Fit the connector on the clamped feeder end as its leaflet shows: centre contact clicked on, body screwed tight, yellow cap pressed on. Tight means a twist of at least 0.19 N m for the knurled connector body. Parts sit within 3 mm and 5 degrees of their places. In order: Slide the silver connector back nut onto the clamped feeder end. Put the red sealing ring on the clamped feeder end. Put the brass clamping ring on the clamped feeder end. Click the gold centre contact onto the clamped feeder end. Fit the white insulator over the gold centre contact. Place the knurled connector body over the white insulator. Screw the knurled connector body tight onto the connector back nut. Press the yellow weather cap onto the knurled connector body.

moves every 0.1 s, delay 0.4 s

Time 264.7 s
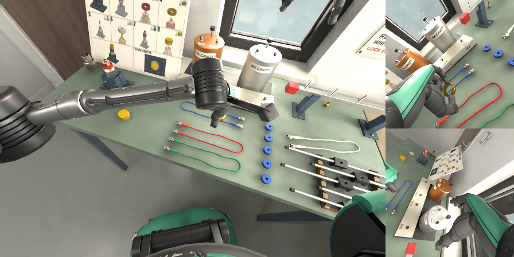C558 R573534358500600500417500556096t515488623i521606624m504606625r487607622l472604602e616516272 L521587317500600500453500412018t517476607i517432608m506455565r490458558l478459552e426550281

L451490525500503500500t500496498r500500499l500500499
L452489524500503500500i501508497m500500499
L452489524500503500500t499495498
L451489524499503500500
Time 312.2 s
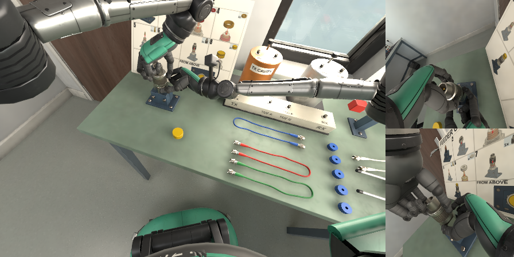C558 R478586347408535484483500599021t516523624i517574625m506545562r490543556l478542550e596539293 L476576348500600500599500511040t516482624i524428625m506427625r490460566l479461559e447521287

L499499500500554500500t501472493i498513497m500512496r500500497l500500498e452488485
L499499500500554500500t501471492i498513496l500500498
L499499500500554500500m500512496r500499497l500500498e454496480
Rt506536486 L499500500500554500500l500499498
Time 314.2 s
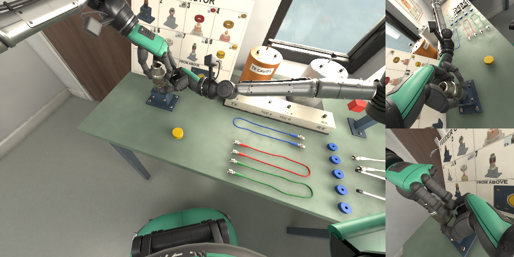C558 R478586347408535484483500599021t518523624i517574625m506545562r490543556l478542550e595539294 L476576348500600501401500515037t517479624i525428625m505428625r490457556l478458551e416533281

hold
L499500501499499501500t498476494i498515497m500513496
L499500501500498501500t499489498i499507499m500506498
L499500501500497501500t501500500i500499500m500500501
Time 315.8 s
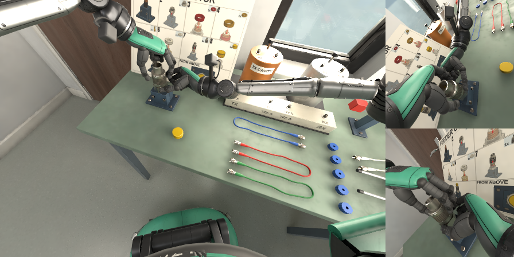C558 R478585346408535484483500599021t517523624i517574625m506545562r490543556l478542550e596539293 L476576348499600500409499458052t515486624i523419626m506420625r490459560l478459554e404527274

L501500500500451500500r500501501
L500499501500447500500r500501501
L500499501500445501500
L500499501500445501500e542495522
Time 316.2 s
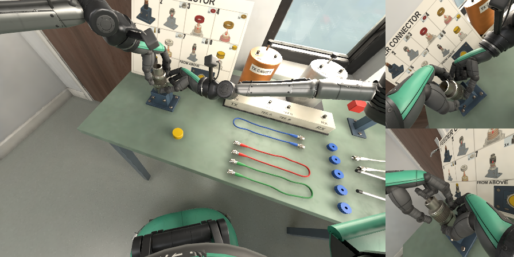C557 R478586347408535484483500599021t517523624i517574625m506545562r490543556l478542550e596539294 L476576348500600500454500411051t515486624i524421626m506420625r490459564l479461558e401519271

L500500500499445501500e548494521
L500499499499444501500
L500500499499444501500e552505517
L501501499499445501500
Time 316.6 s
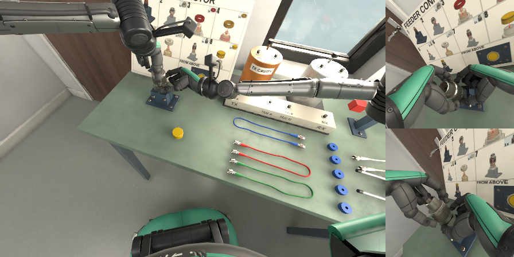C558 R478586347408535484483500599021t517523624i517574625m506545562r490543556l478542550e596539293 L476576348501600500525500403051t515486624i524421626m506420625r490460566l479461559e410517277

L501500499499445501500e552512510
L501499498499447500500
L501499498499465500500
L500500498499486500500
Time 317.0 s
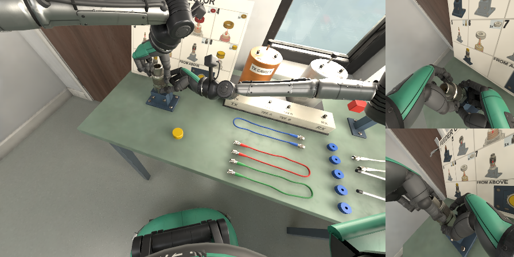C557 R478586347408535484483500599021t517523624i517574625m506545562r490543556l478542550e596539293 L476576349501600501586499449051t515486624i524421626m506420625r490460566l479461559e429517285

hold
L500500499500500500500
hold
Lt500498500i500503500m500503500
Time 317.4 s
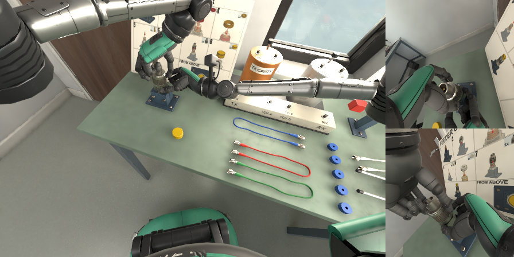C558 R478586347408535484483500599021t517523624i517574625m506545562r490543556l478542550e595539293 L476576348501600501599499515051t515486624i524421626m506420625r490460566l479461559e447522287

L500500500500501500500t500495500i500505500m500505500
L500500500500502500500t500495500i500506500m500505500
L499500500500503500500t500495500i500506500m500505500
Lt500501500i500506500m500505500
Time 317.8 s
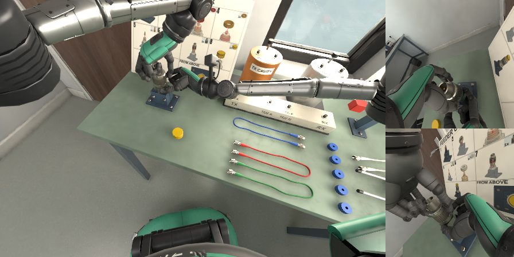C558 R478586347408535484483500599021t517523624i517574625m506545562r490543556l478542550e596539293 L476576348500600500599499517051t515486624i524421626m506420625r490460566l479461559e448522287

L499499500500502500500t500501500i500503500m500505500
L500500500500502500500t500494499i500503499m500502499
L501500500500503500500t501481497i499507498m500505498r500500498l500499498
L500500500500505500500t502471493i499512497m500510496r500500497l500500497
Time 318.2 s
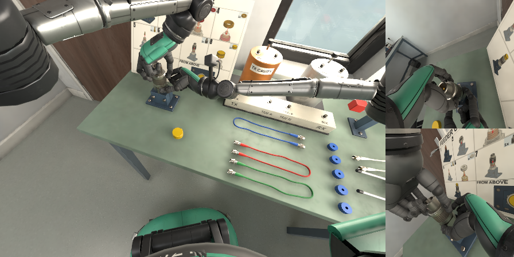C558 R478586347408535484483500599021t517523624i517574625m506545562r490543556l478542550e596539293 L476576348500600500599500514041t515482625i524427626m506426626r490460566l479461559e447522287

L500499500500521500500t502470492i498514497m500513496e481490498
L499499500500540500500i498516496m500514495r500500497l501500498
L499500499500551500500r500500497l501499498
L499499499500554500500t502471492l501499498e452485488
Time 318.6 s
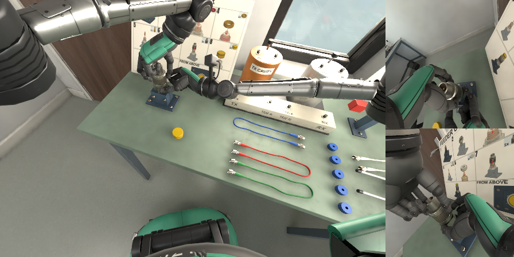C558 R478586347408535484483500599021t517523624i517574625m506545562r490543556l478542550e596539293 L476576348500600500599500511038t516481624i524429625m506428625r490460565l479461558e447522287

L499499500500554500500r500500497l500500498
L499500500500554500500e453490482
L499500500500554500500t501470491r500499497l500500498
L498500500500554500500
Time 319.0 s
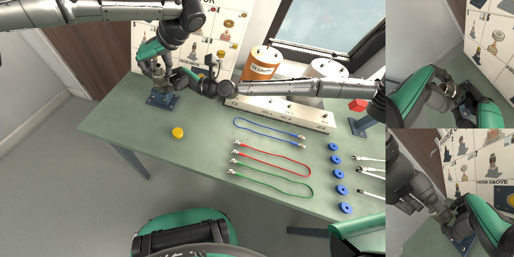C558 R478585346408535484483500599021t517523624i517574625m506545562r490543556l478542550e596539293 L476576348500600500590500456037t516481624i524430626m506428625r490460561l479460555e435517286

L498500500501554500500e459507478
L498500500501554499500r499499499l500499499
L498500500500551499500
L498500500500548499500
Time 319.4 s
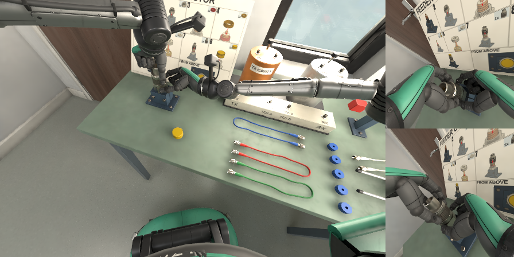C558 R478585347407535484483500599021t517523624i517574625m506545562r490543556l478542550e596539293 L476576348500600499534499406037t516481624i524430626m506429625r491459558l479460553e416513279

L498500501500546499500t500471492r500499499l500499499
L498500501500545499500e498518501
L498499501500546500500e506526507
L498500501500549500500
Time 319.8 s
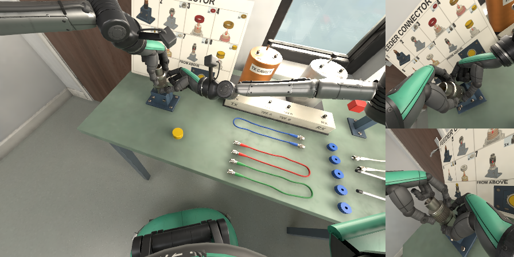C557 R478586347408535484483500599021t517523624i517574625m506545562r490543556l478542550e596539294 L477576348500600500461500408037t517480624i524429626m507428625r490459557l479459552e403518272

L498500502500552499500
L498500502500554499500
L498500501499554499500
L499500501499551500500t498472492r500499500e559496525
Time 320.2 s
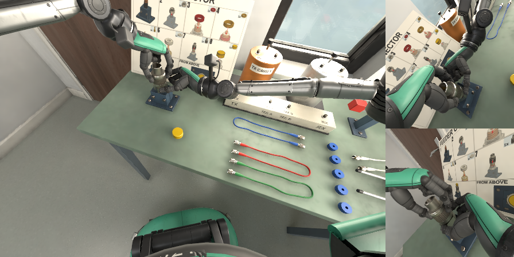C558 R478585347407535484483500599021t518523624i517574625m506545562r490543556l478542550e596539294 L476576348499600500413499451037t517480624i524429626m507428625r490458556l478458551e401525272

L499500502500547500500
Rt503536486 L499499501500533500500
L499500501499515500500
hold
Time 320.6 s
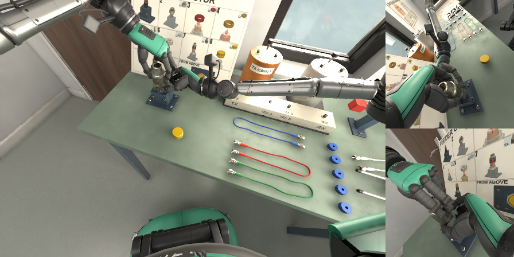C558 R478585347408535484483500599021t518523624i517574625m506545562r490543556l478542550e596539294 L476576348500600500403500523037t517480624i524429626m507428625r490458556l478458551e416533281

L499500501500500501500
hold
Lt499475493i498515496m499514496
Lt499489498i499507499m500506499
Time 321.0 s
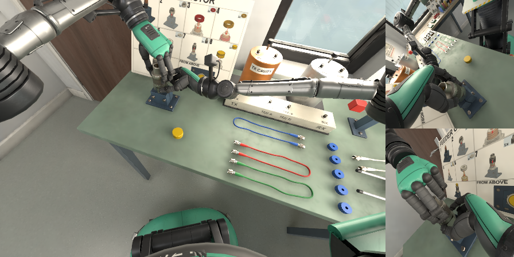C558 R478585347407535484483500599021t517523624i517574625m506545562r490543556l478542550e595539294 L476576348501600500419501558037t516479624i524428626m507427625r490457556l478458551e435530287

L499500501500498500500t500501500i500499500m501500500
L499500501500497500500t500501500m500499500
L499500501500496500500t500502500i500499500m500499500
L500500501500484500500t500502500i500499500m500499500
L500500501500466500500t500504500i500497500m500497500e450502486
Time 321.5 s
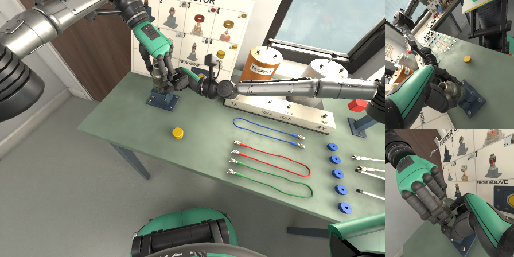C558 R478585347407535484483500599021t517523624i517574625m506545562r490543556l478542550e596539294 L476576348500600500419500558037t516479624i524428626m506427626r490457556l478458551e436530287

L499500500500452500500t499505500i499494499m500494499r500502503l500502504
L498499499499447499500i499495499r500503504l500501503
L500499498500446499500t499502500m499499500r500502506l501502506e451493474
L501500499500447499500i500501500
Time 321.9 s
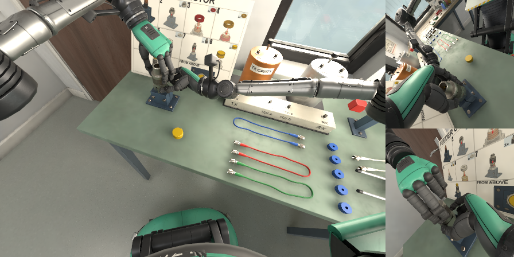C558 R478585347407535484483500599021t517523624i517574625m506545562r490543556l478542550e595539293 L476576348500600501413500550042t516482625i524425626m507424626r490457556l478458551e431531286

L501499499500450499500t500499500r500500502l501501504
L500499499500453498500m500501500r500500502e483476486
L500499500501455499500r500500502l500500502
L500500500501455500500r500500502e500482498
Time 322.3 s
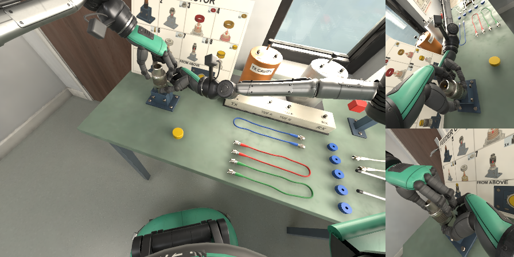C558 R478586347408535484483500599021t516523624i517574625m506545562r490543556l478542550e596539293 L476576348499600500402499482053t515486625i524419625m507419625r490460560l478460555e408530277

L501500500500455500500r500500502
L501500500500453500500
L500499501500449500500
L500499500500446500500
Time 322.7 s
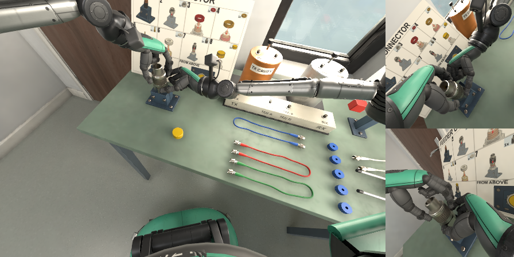C558 R478585347408535484483500599021t516523624i517574625m506545562r490543556l478542550e596539293 L476576348500600500435500424050t515486625i524421625m506421626r490460564l479461559e400521271

L500499500500444501500
L500499500500444501500e545498522
L501500500500444501500e550496520
L501500500499445501500
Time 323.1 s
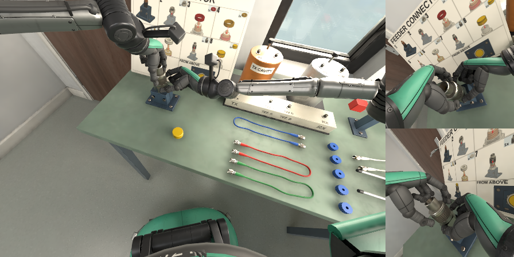C558 R478585346408535484483500599021t516523624i517574625m506545562r490543556l478542550e596539293 L476576348501600500496500400050t515486625i524421625m506421626r490460566l479461560e405516274

L500500499499445501500
Rt506536486 L500500499499445500500e550512512
L501500498499445500500
L501500498499454500500
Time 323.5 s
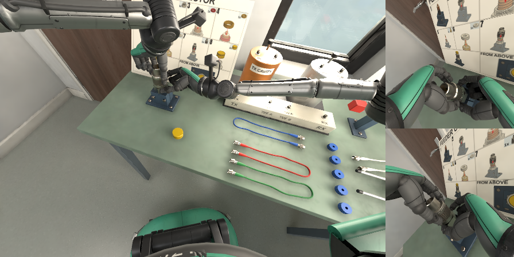C557 R478586347408535484483500599021t516523624i517574625m506545562r490543556l478542550e596539293 L476576348501600501567500426050t515486625i524421625m506421626r490460566l479461560e422516282

L501500498499475500500
hold
hold
hold
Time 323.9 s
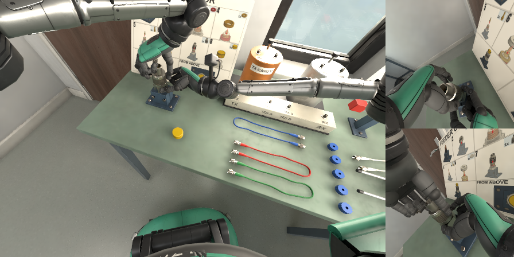C558 R478585347408535484483500599021t516523624i517574625m506545562r490543556l478542550e596539293 L476576349501600501600499495050t515486625i524421625m506421626r490460566l479461560e442520287

hold
hold
hold
L499500499
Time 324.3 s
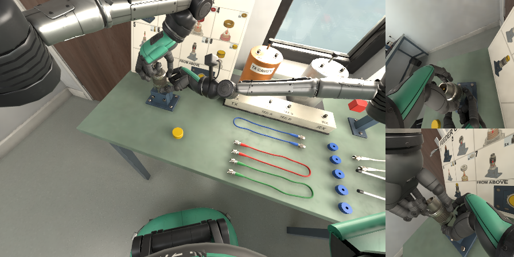C558 R478585347408535484483500599021t517523624i517574625m506545562r490543556l478542550e596539293 L476576348500600501599500517050t515486625i524421625m506421626r490460566l479461560e448522287

hold
L500500500
L500500500
Lt500498500i500502500m500503500
L500500499500501500500t500495500i500505500m500505500
Lm500505500
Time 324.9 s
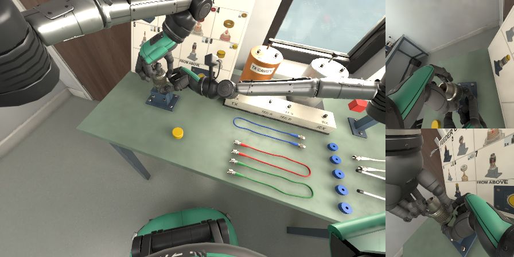C558 R478585347408535484483500599021t517523624i517574625m506545562r490543556l478542550e596539293 L476576348500600501599500517050t515486625i524421625m506421626r490460566l479461560e447522287

L500499500500502500500t500495500i500505500m500505500
L499499500500503500500t499501500i500505500m500505500
L499500500500503500500i500505500m500501500e499495500
L500500500500502500500i500502500
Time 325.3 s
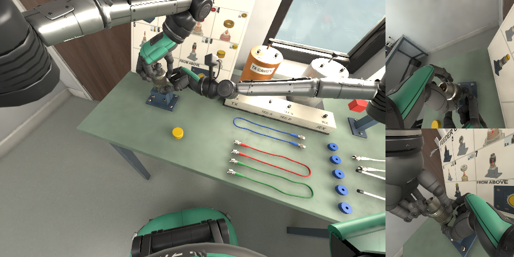C558 R478585347408535484483500599021t517523624i517574625m506545562r490543556l478542550e596539293 L476576348500600500599500516044t516483625i524424625m506424626r490460566l479461560e447522287

L501500500500502500500t501487498i500502499m500505498r500500499l500500499
L500500500500505500500t502477495i499507498m500510496r500500497l500500497
L500500500500521500500i499509498m500511497l501500497
L499499500500540500500t501480496i499510498m500511497r500500497
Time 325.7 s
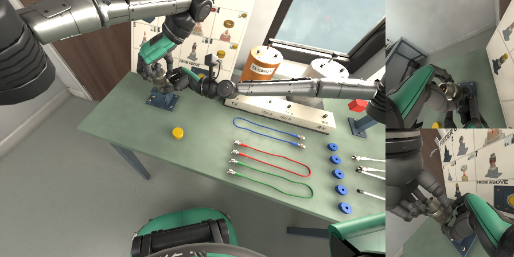C558 R478586347408535484483500599021t517523624i517574625m506545562r490543556l478542550e596539293 L476577348500600500599500513041t515484625i524429625m506427626r490460566l479461560e447522287

L499499500500551500500t500477495i499511498m500513497r500500497l501499497e455484492
L499499500500554500500t500474493i498512497m500514495
L499499500500554500500t501471492i498513497m500514495r500500497l500500498
L499500500500554500500r500500497l500500498e452491482
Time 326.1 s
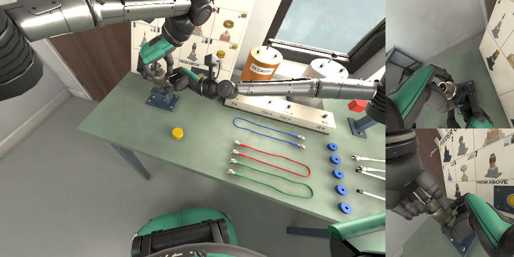C558 R478586347407535484483500599021t517523624i517574625m506545562r490543556l478542550e595539293 L476577348500600500600500492038t516481624i524429625m506428625r490460563l479461557e444520287

L499499499500554500500t500471492l500500498
L499499499500554500500r500499498l500499498
L498500500500554499500e459507478
L498500500500554499500
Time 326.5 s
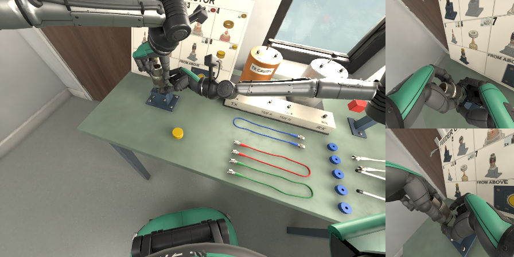C558 R478586347407535484483500599021t517523624i517574625m506545562r490543556l478542550e596539293 L476577348500600500567500425037t516481624i523430625m506429625r490460560l479460554e425515283

L498500500500551499500r499499499l500499499
L498500500500547499500e484511490
L498500500500545499500
L498500500500545499500t499472492r500498499
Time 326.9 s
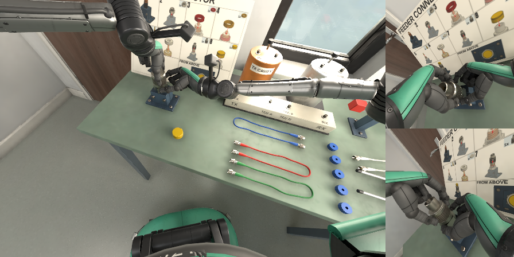C558 R478585347407535484483500599021t517523624i517574625m506545562r490543556l478542550e596539293 L476577348500600500495500400037t517481624i524429625m506429625r491459557l479459552e408515275

L498500501500546499500e506531508
L498500501500549500500
L498500501499552500500
L498500501499554500500
